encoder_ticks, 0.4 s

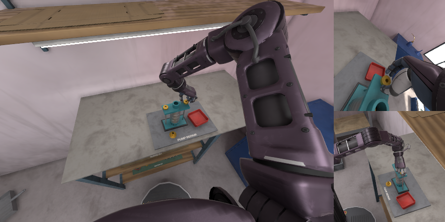R joints 118 12 -143 91 103 -80 152, 513 -161 1098, 0 0 -100, 1 -100 0, 31, tips 13 17 104, 20 61 106, 5 61 105, -8 34 55, -18 33 50. Torso joints 803. Base. Head -7 52. Camera 126 -11 1518, 62 -7 -78, -12 -99 0
3387,2188,418,3087,3219,1139,3773,31,13,17,104,20,61,106,5,61,105,-8,34,55,-18,33,50,803,0,0,2048,1968,2635

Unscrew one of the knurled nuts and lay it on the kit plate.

3382,2188,417,3086,3215,1142,3773,28,13,20,104,20,58,106,5,59,105,-8,34,55,-18,33,50,803,0,0,2048,1969,2635
